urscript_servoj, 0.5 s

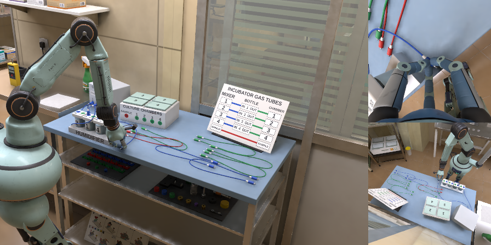R joints 31 32 138 114 27 16, 376 -125 21, 43 17 -89, -83 -32 -46, 3, tips 0 -6 144, 10 4 146, -11 4 146. Torso joints 314. Base. Camera -603 -1427 897, 67 62 -42, 69 -72 5
servoj([0.5383, 0.5559, 2.4046, 1.9952, 0.4640, 0.2717])
rq_move(250)
set_thumb([0.000, -0.006, 0.144])
set_index([0.010, 0.004, 0.146])
set_middle([-0.011, 0.004, 0.146])
set_torso([0.314])
set_base([0.000, 0.000, 0.0000])

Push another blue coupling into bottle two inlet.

servoj([0.5666, 0.5729, 2.3135, 1.7324, 0.4628, 0.4346])
rq_move(255)
set_thumb([0.000, -0.003, 0.143])
set_index([0.000, 0.000, 0.141])
set_middle([-0.001, 0.001, 0.141])
